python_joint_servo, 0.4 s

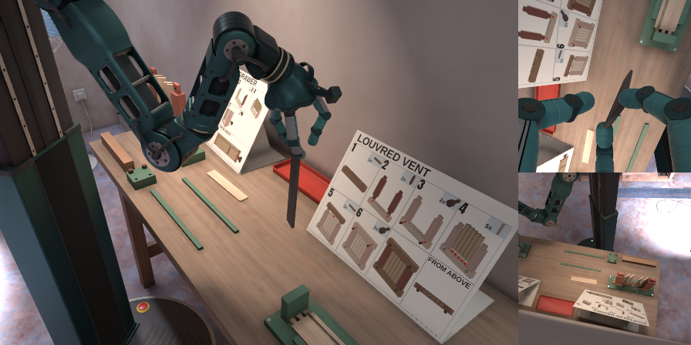R joints 8 25 128 32 -104 163, 506 20 361, 20 13 -97, -82 -51 -24, 31, tips 0 -21 151, 22 13 152, -22 13 152. Torso joints 770. Base. Camera 601 -656 737, -22 81 -55, 97 25 -1
arm.servo_j([0.142, 0.436, 2.237, 0.566, -1.821, 2.837])
arm.gripper.move(0.031)
arm.move_thumb(0.000, -0.021, 0.151)
arm.move_index(0.022, 0.013, 0.152)
arm.move_middle(-0.022, 0.013, 0.152)
torso.move(0.770)
base.move(0.000, 0.000, 0.000)

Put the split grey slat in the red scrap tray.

arm.servo_j([0.052, 0.378, 2.256, 0.658, -1.828, 2.686])
arm.gripper.move(0.017)
arm.move_thumb(0.000, -0.021, 0.150)
arm.move_index(0.016, 0.009, 0.149)
arm.move_middle(-0.016, 0.009, 0.150)
